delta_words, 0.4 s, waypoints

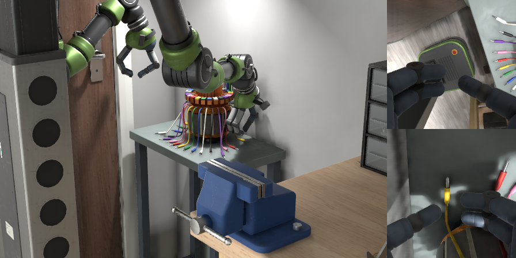R 141 643 1878, -11 99 5, -63 -3 -78, 20, tips 0 -20 129, 12 18 131, -12 18 131. L -180 463 1876, -19 98 -4, 97 19 13, 13, tips 0 16 130, 12 -14 131, -12 -14 131. Base. Camera 672, 0 32 95, 100 1 0

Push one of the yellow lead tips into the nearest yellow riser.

R left 2 down 26 away 1 cw 1 open 2t500499500i500500500m500500500 L away 1 open 1t500500500i500500500m500500500 B500500500
